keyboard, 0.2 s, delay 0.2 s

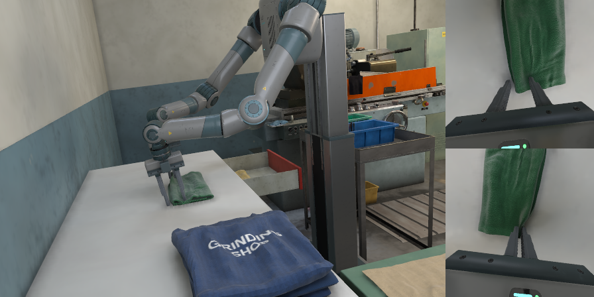R -265 433 1428, 11 99 -8, -97 9 -24, 8. L -221 449 1186, 13 99 8, 96 -14 22, 50. Base. Camera 1287, -3 23 97, 99 11 0

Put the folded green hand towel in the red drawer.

R> x3 L> d2 l1 x17
